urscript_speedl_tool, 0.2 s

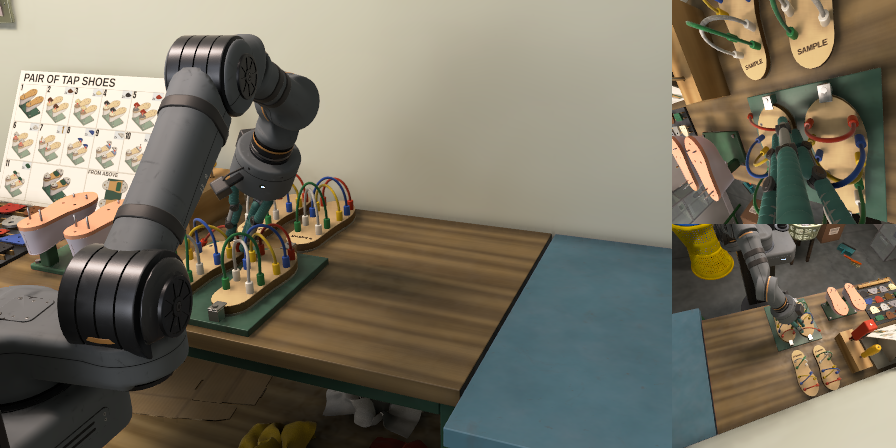R -191 538 1253, -35 86 37, 93 34 9, 20. Base. Camera 598, -2 39 92, 100 6 0

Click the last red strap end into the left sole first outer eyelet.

speedl(in_tool([0.096, -0.096, -0.088, -0.23, -0.38, 0.74]), a=5)
rq_move(189)
set_base([0.000, 0.000, 0.00])
